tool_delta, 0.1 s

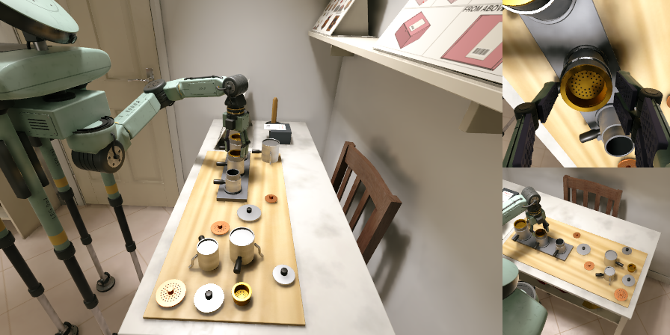R -49 453 883, 0 100 0, 88 0 -48, 65. Base. Camera 584, 1 52 86, 100 -3 0

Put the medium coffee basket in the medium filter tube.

R500500500500500500508 B500500500
